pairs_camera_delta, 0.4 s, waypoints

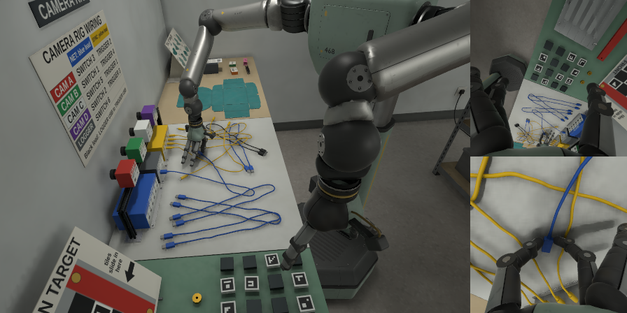R -159 -20 1287, 5 79 62, -45 57 -69, 15, tips 0 -18 145, 23 103 129, 0 15 147, -23 103 129. L 160 165 514, 5 79 62, -91 28 -29, 126, tips 0 76 145, 23 -102 129, 0 -74 147, -23 -102 129. Base. Camera 791, -5 -78 -62

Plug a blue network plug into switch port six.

R: position x=-1 y=-4 z=-4 rotation rx=-0.1 ry=+0.0 rz=+0.0 grip=-15 thumb thumb_x=+0 thumb_y=+14 thumb_z=-6 index index_x=+0 index_y=-8 index_z=+6 middle middle_x=+0 middle_y=-22 middle_z=-11 ring ring_x=+0 ring_y=-7 ring_z=+6 | L: position x=+0 y=+0 z=+0 rotation rx=+0.0 ry=+0.0 rz=+0.0 thumb thumb_x=+0 thumb_y=+0 thumb_z=+0 index index_x=+0 index_y=+0 index_z=+1 ring ring_x=+0 ring_y=+0 ring_z=+1 | base forward=+0 left=+0 turn_left=+0.0
